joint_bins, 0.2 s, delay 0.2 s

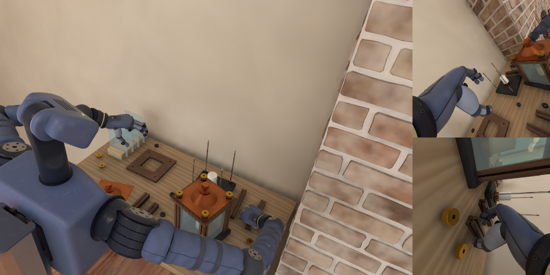R joints 48 56 -71 62 141 -41 -140, 618 -375 863, 65 3 -76, -1 100 3, 40, tips 15 19 124, 24 73 125, 6 74 125, -10 40 66, -22 39 60. L joints 73 68 -70 133 60 -37 31, 481 115 1158, 33 -33 -88, -62 63 -47, 66, tips 15 -6 124, 24 -87 125, 6 -87 125, -10 -41 66, -22 -39 60. Torso joints 780. Base. Camera -320 -606 1994, 71 36 -61, 50 -86 7

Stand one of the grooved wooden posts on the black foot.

128 128 128 128 128 128 128 98 128 126 128 128 130 128 128 130 128 128 128 128 128 128 128 128 128 128 128 128 128 128 174 128 128 128 128 128 128 128 128 128 128 128 128 128 128 128 128 128 128 128
